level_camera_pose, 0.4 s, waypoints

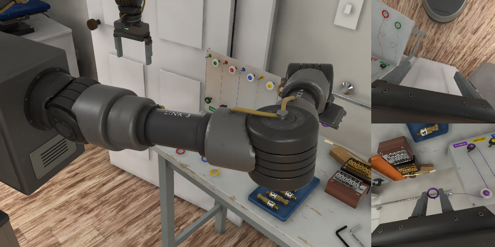R 375 529 771, 52 68 52, -71 0 71, 28. L -171 513 1119, 0 100 0, -87 0 50, 110. Camera 739, 1 58 82, 100 -1 0
R594632443552568552429500571028 L457628530500600500413500550110

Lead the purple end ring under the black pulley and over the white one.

R583655454559554559429500571001
